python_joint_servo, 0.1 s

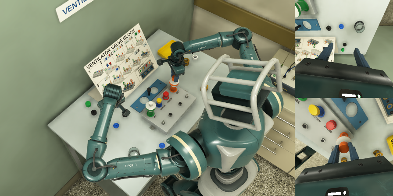R joints 104 29 -104 95 -78 82 -11, 472 -106 143, 0 0 -100, 96 -27 0, 28. L joints 94 67 -77 115 -94 94 48, 453 299 224, 29 1 -96, 0 100 0, 66. Torso joints 403. Base. Camera -213 564 1299, 47 -33 -82, -59 -81 -1
right.servo_j([1.814, 0.509, -1.821, 1.662, -1.368, 1.429, -0.191])
right.gripper.move(0.028)
left.servo_j([1.648, 1.166, -1.341, 2.010, -1.643, 1.634, 0.833])
left.gripper.move(0.066)
torso.move(0.403)
base.move(0.000, 0.000, 0.000)

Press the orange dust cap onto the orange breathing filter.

right.servo_j([1.805, 0.509, -1.825, 1.664, -1.378, 1.419, -0.189])
right.gripper.move(0.018)
